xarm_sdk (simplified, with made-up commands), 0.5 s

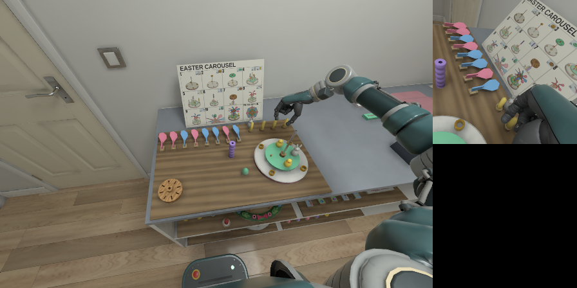R 565 -358 164, -16 18 -97, 76 65 -1, 20, tips 15 22 124, 16 71 125, 6 43 74, -10 40 66, -22 39 60. Base. Camera 128 -17 619, 61 -9 -79, -15 -99 0
arm.set_servo_cartesian([564.8, -357.6, 164.2, -179.7, -13.8, 130.7])
arm.set_gripper_position(174)
arm.move_thumb(15.3, 22.3, 124.0)
arm.move_index(15.5, 70.7, 125.2)
arm.move_middle(6.2, 43.3, 73.7)
arm.move_ring(-9.9, 40.2, 65.7)
arm.move_little(-21.6, 39.4, 59.6)
base.move(0.0, 0.0, 0.0)

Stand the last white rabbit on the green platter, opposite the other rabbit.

arm.set_servo_cartesian([682.1, -301.1, 118.5, -179.9, -9.1, 134.6])
arm.set_gripper_position(178)
arm.move_thumb(15.5, 21.8, 124.0)
arm.move_index(15.6, 69.6, 125.2)
arm.move_middle(6.1, 43.4, 74.0)
arm.move_ring(-9.9, 40.3, 65.9)
arm.move_little(-21.4, 39.3, 59.7)
base.move(-0.2, 0.0, 0.0)
